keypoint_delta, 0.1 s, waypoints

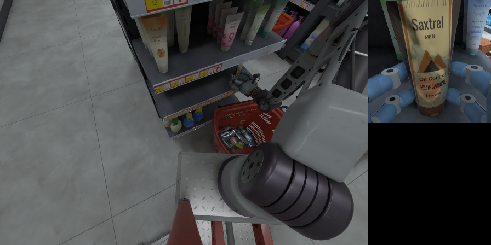R 312 542 574, -42 17 89, 90 1 43, 45, tips 19 -30 146, 18 31 146, -18 27 146, -18 -27 146. Base. Camera 1104, 0 90 44, 100 0 0

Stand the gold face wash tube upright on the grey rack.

R500500500496501498504501502t500499500i500501501m500501500r500498500 B500500500
